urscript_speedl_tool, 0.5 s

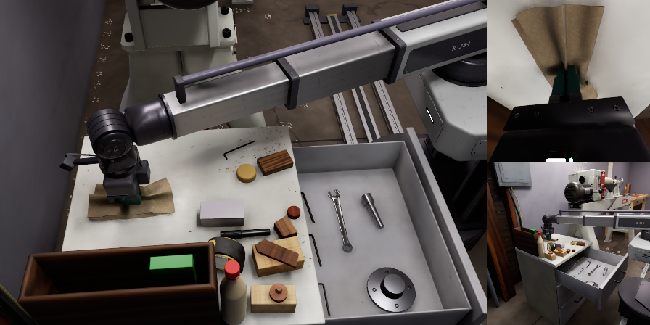R -224 745 521, 0 100 0, -7 0 100, 3. Base. Camera 1383, 0 77 63, 100 0 0

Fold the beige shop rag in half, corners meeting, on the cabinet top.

speedl(in_tool([0.000, 0.000, 0.003, 0.00, 0.00, 0.00]), a=5)
rq_move(255)
set_base([0.000, 0.000, 0.000])
